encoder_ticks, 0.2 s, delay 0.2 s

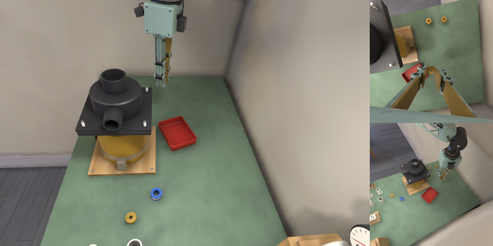R joints 35 64 49 0 68 -106, 880 -606 177, -2 2 -100, 94 -33 -3, 26. Torso joints 166. Camera 250 -584 581, 70 -14 -70, -10 -99 9
2452,2775,2609,2048,2826,840,26,166

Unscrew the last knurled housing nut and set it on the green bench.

2449,2875,2521,2049,2796,906,0,166
